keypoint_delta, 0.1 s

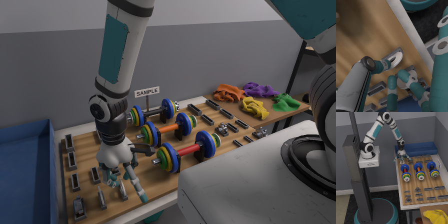R -141 470 412, 0 100 0, -88 0 -47, 20, tips 0 -17 147, 109 -35 132, 11 15 147, -11 15 147, -109 -35 132. Base. Camera 561, 1 50 87, 100 -1 0

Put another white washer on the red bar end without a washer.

R500510501491499495508499504t500506500i503499497m498497499r503495500l497499497 B500500500
